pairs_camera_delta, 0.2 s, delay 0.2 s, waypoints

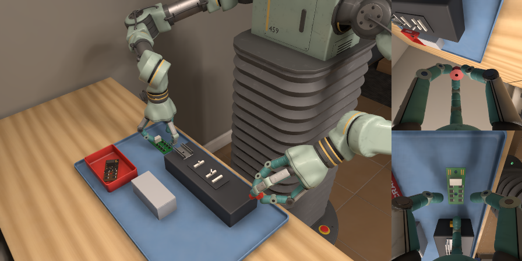R -101 24 1072, 4 78 62, 99 -14 10, 57, tips 0 -36 138, 32 18 137, -32 19 138. L 142 134 741, -76 54 36, 61 78 10, 21, tips 0 18 147, 16 -9 146, -16 -12 146. Base. Camera 725, -4 -78 -62

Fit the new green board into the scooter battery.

R: position x=+0 y=+13 z=+9 rotation rx=-0.1 ry=+0.2 rz=+0.3 grip=-1 thumb thumb_x=+0 thumb_y=+0 thumb_z=-1 index index_x=-2 index_y=+0 index_z=-1 middle middle_x=+0 middle_y=-1 middle_z=-1 | L: position x=+0 y=+0 z=+0 grip=-16 thumb thumb_x=+1 thumb_y=-7 thumb_z=-3 index index_x=-13 index_y=+3 index_z=-5 middle middle_x=+15 middle_y=+8 middle_z=-8 | base forward=+0 left=+0 turn_left=+0.0
